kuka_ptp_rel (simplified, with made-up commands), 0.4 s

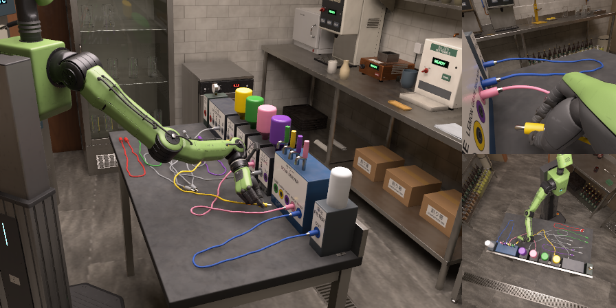R joints 7 50 59 -98 164, 276 -713 44, 5 -65 -76, -99 -14 5, 3, tips 14 33 124, 19 57 126, 6 44 65, -10 41 57. Torso joints 778. Base. Camera -977 -1147 845, 83 37 -42, 42 -91 4

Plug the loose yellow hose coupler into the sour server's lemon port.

PTP_REL {A1 -14.20, A2 7.85, A3 18.79, A4 -4.68, A5 0.02}
GRIP(0.0)
SET_thumb({thumb_x -0.1, thumb_y -0.6, thumb_z 0.7})
SET_index({index_x -0.4, index_y 1.9, index_z 1.1})
SET_middle({middle_x 0.1, middle_y 0.5, middle_z -1.0})
SET_ring({ring_x 0.0, ring_y 0.9, ring_z -0.8})
